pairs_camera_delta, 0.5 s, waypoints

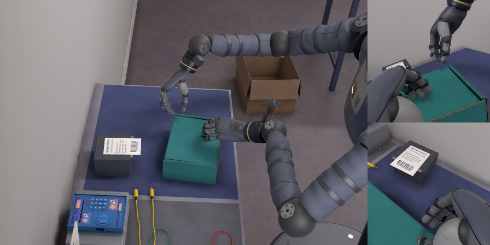R -21 -41 1821, 15 94 31, -98 18 -5, 20, tips 15 30 124, 21 65 125, 4 65 125, -12 65 122, -28 67 110. L 110 36 1773, -33 33 89, 90 40 18, 53, tips 15 -13 124, 21 -80 125, 4 -81 125, -13 -86 121, -27 -83 109. Base. Camera 1249, 5 -77 -64

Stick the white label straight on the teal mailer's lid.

R: position x=+27 y=-22 z=+9 rotation rx=+3.0 ry=-20.0 rz=-7.5 grip=+1 thumb thumb_x=+0 thumb_y=-1 thumb_z=+0 index index_x=+0 index_y=+0 index_z=+0 middle middle_x=+0 middle_y=+0 middle_z=+0 ring ring_x=+0 ring_y=+0 ring_z=+0 little little_x=+0 little_y=+0 little_z=+0 | L: position x=-97 y=-18 z=-33 rotation rx=-5.8 ry=-11.1 rz=-1.1 grip=-20 thumb thumb_x=+0 thumb_y=-10 thumb_z=+0 index index_x=+0 index_y=+10 index_z=+0 middle middle_x=+0 middle_y=+10 middle_z=+0 ring ring_x=+1 ring_y=+14 ring_z=+0 little little_x=+0 little_y=+11 little_z=+0 | base forward=+0 left=+0 turn_left=+0.0
